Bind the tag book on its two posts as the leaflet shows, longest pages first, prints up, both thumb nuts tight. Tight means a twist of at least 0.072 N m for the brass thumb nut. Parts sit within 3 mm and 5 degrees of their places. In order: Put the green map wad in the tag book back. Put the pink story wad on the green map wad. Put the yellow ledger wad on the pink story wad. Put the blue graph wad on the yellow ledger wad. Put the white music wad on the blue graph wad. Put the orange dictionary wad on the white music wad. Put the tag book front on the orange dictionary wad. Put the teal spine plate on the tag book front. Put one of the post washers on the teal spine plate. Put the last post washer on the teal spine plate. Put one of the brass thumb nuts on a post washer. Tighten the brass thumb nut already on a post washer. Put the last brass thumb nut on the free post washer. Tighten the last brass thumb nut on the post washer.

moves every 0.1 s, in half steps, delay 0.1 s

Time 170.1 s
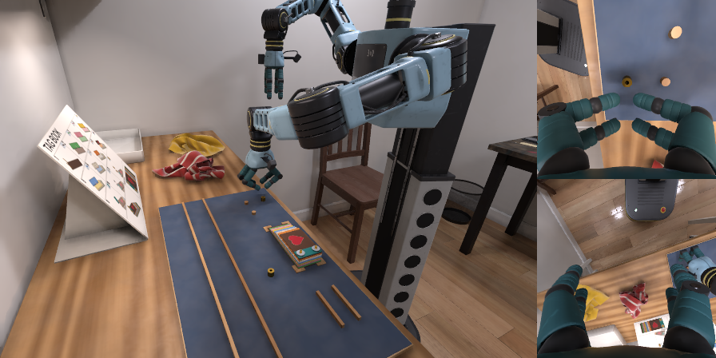C525 R505537505500600500508500400112t519434631i519566631m481566631r481434631e552460561 L495602444500600500409500457013t519515609i519485609m481485609r481515609e524529375

L507534484
L504530490
L504520496
L502512500
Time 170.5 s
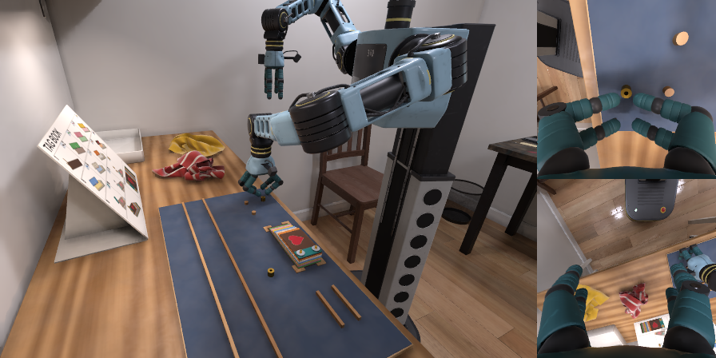C525 R505537505500600500508500400112t519434631i519566631m481566631r481434631e552460561 L496607442500600500410500457013t519515609i519485609m481485609r481515609e525531374

hold
hold
hold
Lt500495500i500505500m500505500r500495500
hold
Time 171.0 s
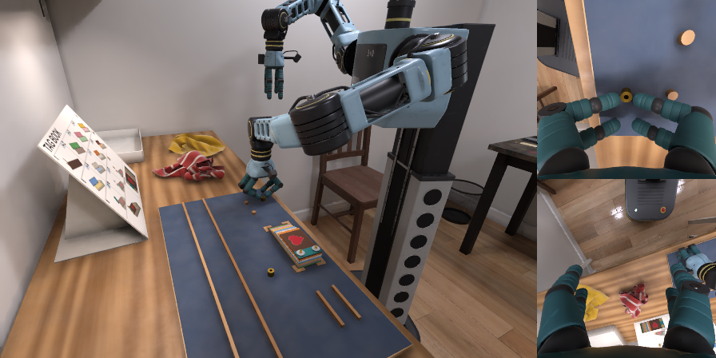C525 R505537505500600500508500400112t519434631i519566631m481566631r481434631e552460560 L496608442500600500409500457013t519514609i519486609m481485609r481514609e525532374

Lt500495500i500505500m500505500r500495500
Lt500500499i500500499m500505500r500495500
Lm500505500r500495500
Lm500505500r500495500
